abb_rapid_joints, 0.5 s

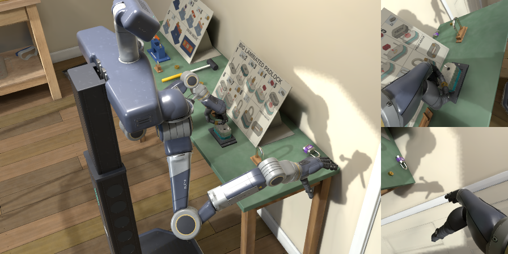R joints 101 43 -79 105 56 -45 -41, 496 -434 183, 50 -29 -82, 84 39 37, 96, tips 15 -12 123, 21 106 124, 4 106 125, -13 107 122, -28 104 102. L joints 57 -3 -54 113 22 -83 -40, 403 131 54, 0 1 -100, -77 64 0, 3, tips 18 -34 106, 18 -59 108, 6 -44 69, -10 -42 62, -22 -40 56. Torso joints 660. Base. Camera -298 -1254 1346, 30 71 -64, 90 -42 -5
T_ROB_R: MoveAbsJ [101.3,43.1,-79.0,105.5,56.5,-45.0,-40.9], vmax, fine, tool0;
T_ROB_R: g_MoveTo 96.0;
T_ROB_R: Set_thumb [15.0,-12.1,123.1];
T_ROB_R: Set_index [21.1,105.7,124.2];
T_ROB_R: Set_middle [3.9,106.3,125.3];
T_ROB_R: Set_ring [-12.5,106.7,121.6];
T_ROB_R: Set_little [-28.2,104.4,102.2];
T_ROB_L: MoveAbsJ [56.6,-2.7,-53.9,113.3,22.0,-83.4,-40.2], vmax, fine, tool0;
T_ROB_L: g_MoveTo 3.2;
T_ROB_L: Set_thumb [18.2,-33.7,106.0];
T_ROB_L: Set_index [18.1,-59.3,108.3];
T_ROB_L: Set_middle [6.5,-44.4,69.1];
T_ROB_L: Set_ring [-9.8,-42.2,61.9];
T_ROB_L: Set_little [-21.9,-40.4,56.0];
Set_torso [660.4];
Set_base [0.0,0.0,0.0];

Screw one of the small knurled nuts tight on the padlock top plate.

T_ROB_R: MoveAbsJ [101.2,43.1,-79.0,105.4,56.4,-45.0,-40.9], vmax, fine, tool0;
T_ROB_R: Set_thumb [14.9,-12.0,123.1];
T_ROB_R: Set_ring [-12.6,106.7,121.6];
T_ROB_L: MoveAbsJ [56.6,-2.6,-53.9,113.2,22.0,-83.4,-40.3], vmax, fine, tool0;
T_ROB_L: g_MoveTo 0.0;
T_ROB_L: Set_thumb [14.1,-43.1,103.3];
T_ROB_L: Set_index [21.4,-49.3,104.6];
T_ROB_L: Set_middle [6.4,-44.5,68.5];
T_ROB_L: Set_ring [-9.8,-42.2,62.1];
T_ROB_L: Set_little [-21.0,-40.6,55.1];
Set_base [-0.2,0.1,0.0];
